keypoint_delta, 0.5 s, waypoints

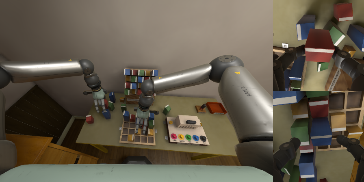R 34 613 279, -7 100 1, -10 0 -100, 60, tips 0 -40 145, 23 98 133, 0 38 147, -23 98 134. L -248 570 390, 1 100 2, -4 -2 100, 34, tips 0 27 144, 23 -78 145, 0 -25 146, -23 -77 145. Base. Camera 766, 0 75 66, 100 0 0

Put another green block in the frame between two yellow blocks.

R623490569545501495472501510t500500500i500505496m500501500r500505495 L614503389505500483497499512t500478492i500500500m500533486r500499500 B500500500
